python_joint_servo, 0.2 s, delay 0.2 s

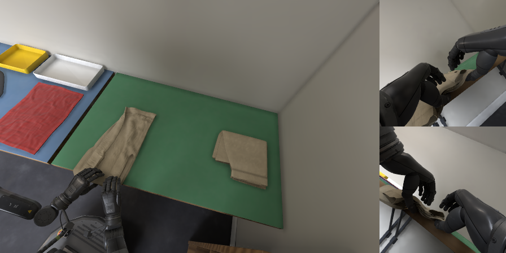R joints 41 35 -112 73 -100 -71 156, 432 -99 28, 75 52 -41, 29 29 91, 34, tips 16 21 125, 21 70 125, 4 70 125, -13 70 122, -28 72 109. L joints 30 15 -96 79 -67 -72 119, 424 -35 16, 77 -19 -61, -61 9 -79, 35, tips 15 -20 125, 20 -70 125, 4 -70 125, -13 -70 121, -28 -72 109. Torso joints 377. Base. Camera 356 -439 885, 52 15 -84, 43 -89 11
right.servo_j([0.717, 0.614, -1.955, 1.282, -1.741, -1.243, 2.728])
right.gripper.move(0.034)
right.move_thumb(0.016, 0.021, 0.125)
right.move_index(0.021, 0.070, 0.125)
right.move_middle(0.004, 0.070, 0.125)
right.move_ring(-0.013, 0.070, 0.122)
right.move_little(-0.028, 0.072, 0.109)
left.servo_j([0.517, 0.265, -1.673, 1.387, -1.168, -1.249, 2.079])
left.gripper.move(0.035)
left.move_thumb(0.015, -0.020, 0.125)
left.move_index(0.020, -0.070, 0.125)
left.move_middle(0.004, -0.070, 0.125)
left.move_ring(-0.013, -0.070, 0.121)
left.move_little(-0.028, -0.072, 0.109)
torso.move(0.377)
base.move(0.000, 0.000, 0.000)

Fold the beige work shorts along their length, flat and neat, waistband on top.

right.servo_j([0.715, 0.618, -1.955, 1.286, -1.743, -1.246, 2.726])
right.gripper.move(0.020)
right.move_thumb(0.016, 0.033, 0.123)
right.move_index(0.021, 0.063, 0.124)
right.move_middle(0.004, 0.065, 0.124)
right.move_ring(-0.013, 0.062, 0.122)
right.move_little(-0.028, 0.064, 0.109)
left.servo_j([0.537, 0.286, -1.672, 1.446, -1.078, -1.228, 2.049])
left.gripper.move(0.023)
left.move_thumb(0.015, -0.028, 0.125)
left.move_index(0.022, -0.065, 0.125)
left.move_middle(0.004, -0.065, 0.125)
left.move_ring(-0.013, -0.065, 0.121)
left.move_little(-0.028, -0.068, 0.109)
